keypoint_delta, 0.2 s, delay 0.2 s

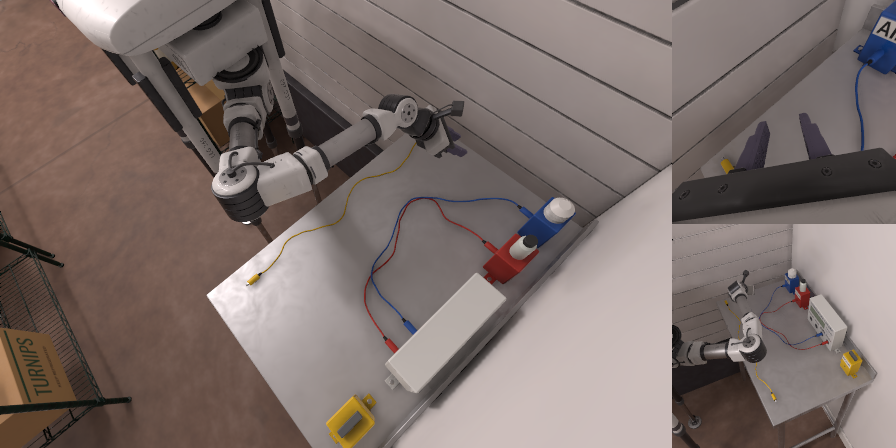R 238 704 534, 72 68 10, 15 -2 -99, 40. Base. Camera 803, -9 90 42, 100 10 0

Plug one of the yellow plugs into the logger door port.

R467509521468498549503500560 B500500500
